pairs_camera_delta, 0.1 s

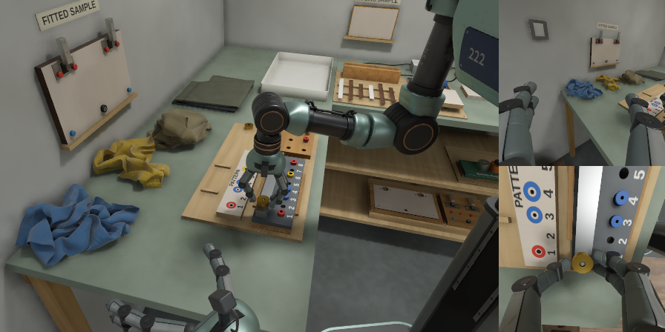R 34 79 834, -3 80 60, 99 9 -7, 33, tips 0 -25 145, 12 24 147, -12 24 147. L -110 157 462, -72 -38 59, 70 -37 61, 126, tips 0 75 145, 12 -74 147, -12 -74 147. Base. Camera 635, 3 -80 -60

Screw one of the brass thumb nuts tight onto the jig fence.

R: position x=+0 y=+0 z=+0 rotation rx=-0.1 ry=+4.0 rz=+3.0 grip=-10 thumb thumb_x=+0 thumb_y=+4 thumb_z=+0 index index_x=+0 index_y=-5 index_z=+0 middle middle_x=+0 middle_y=-4 middle_z=+0 | L: position x=+0 y=+0 z=+0 rotation rx=+0.0 ry=-0.1 rz=+0.1
